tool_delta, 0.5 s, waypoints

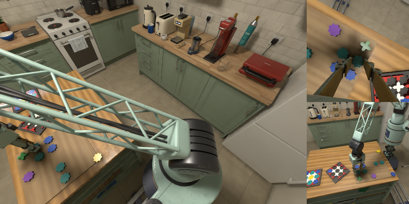R -753 769 217, 0 100 0, -89 0 46, 51. Base. Camera 821, 0 81 58, 100 0 0

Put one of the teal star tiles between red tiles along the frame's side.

R414674474500500512489
